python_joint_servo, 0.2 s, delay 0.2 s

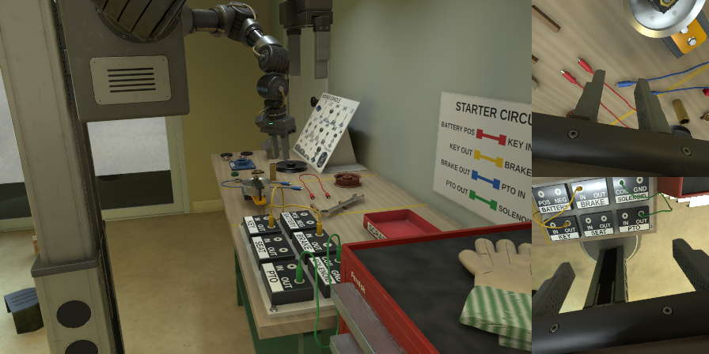R joints 141 26 -115 141 -54 28 -156, 344 -177 421, 0 0 -100, 0 -100 0, 110. L joints 95 39 -124 119 -63 -18 13, 450 294 149, 12 6 -99, -44 90 0, 34. Torso joints 874. Base. Camera 54 -879 454, 27 92 -29, 96 -29 -3
right.servo_j([2.453, 0.456, -2.007, 2.464, -0.947, 0.482, -2.724])
right.gripper.move(0.110)
left.servo_j([1.655, 0.673, -2.161, 2.071, -1.094, -0.322, 0.223])
left.gripper.move(0.034)
torso.move(0.874)
base.move(0.000, 0.000, 0.000)

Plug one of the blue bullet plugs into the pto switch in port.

right.servo_j([2.452, 0.456, -2.008, 2.465, -0.947, 0.480, -2.724])
left.servo_j([1.614, 0.832, -2.152, 1.992, -0.992, -0.362, -0.342])
